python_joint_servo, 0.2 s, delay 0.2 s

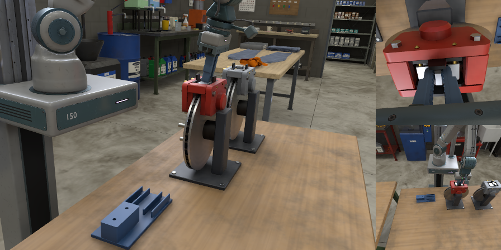R joints -61 29 -48 113 27 59 -7, 435 176 1031, -17 -1 -99, 11 -99 0, 13. Torso joints 583. Base. Camera 823 -643 1195, -45 83 -32, 87 49 5
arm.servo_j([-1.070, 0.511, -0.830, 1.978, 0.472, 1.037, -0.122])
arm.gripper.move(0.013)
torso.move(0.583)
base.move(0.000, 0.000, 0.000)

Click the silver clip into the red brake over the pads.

arm.servo_j([-1.065, 0.512, -0.829, 1.969, 0.470, 1.051, -0.121])
arm.gripper.move(0.030)
